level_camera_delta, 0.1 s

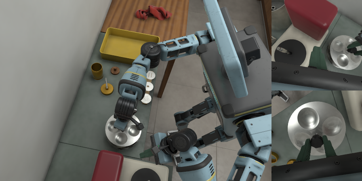R 4 969 352, -2 100 1, -42 0 -91, 31. L 89 886 194, -63 77 -10, -17 -1 99, 0. Base. Camera 1107, 6 87 49, 100 -6 0

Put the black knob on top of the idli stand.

R498503500500500500489 L500500500 B500500500
